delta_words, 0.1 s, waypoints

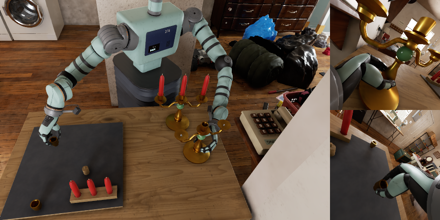R -390 703 501, 1 100 -1, -53 0 -85, 14, tips 13 20 105, 13 56 106, 5 37 54. L 203 739 532, -84 26 -47, -48 0 88, 32, tips 13 -15 105, 17 -59 105, 4 -60 105. Base. Camera 790, 5 71 71, 100 -7 0

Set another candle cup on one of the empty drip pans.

R right 70 up 70 ccw 12 close 14t501510498i501491497m500500499 L right 0 tipaway 0 close 15t502479496i500512497m500507498
